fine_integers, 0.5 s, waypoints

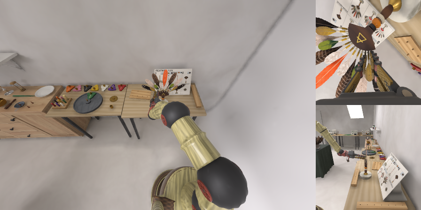R 754 340 213, 99 7 -14, -15 67 -73, 11. Base. Camera 52 209 938, 61 11 -79, 17 -98 0
75365,33987,21309,-7609,15667,-5595,1096,0,0,0

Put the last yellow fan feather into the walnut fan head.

73869,33860,21505,-7617,15675,-5599,5101,6,-1,-1
